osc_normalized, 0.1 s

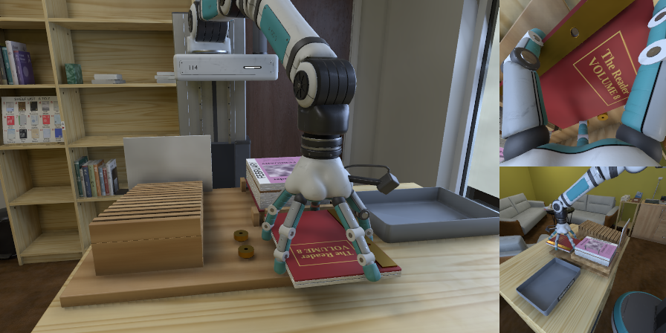R 754 171 43, 0 0 -100, 4 -100 0, 158, tips 0 -88 147, 113 -36 129, 49 70 147, -50 70 147, -112 -36 130. Base. Camera 1215 17 303, -96 10 -26, 10 99 -1

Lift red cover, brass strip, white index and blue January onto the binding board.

[0.002, -0.002, -0.013, -0.006, 0.001, 0.000, -0.80, 0.000, 0.000, 0.000, 0.000, 0.000, 0.000, 0.000, 0.000, 0.000, 0.000, 0.000, 0.000, 0.000, 0.000, 0.000, 0.000, 0.000, 0.000]
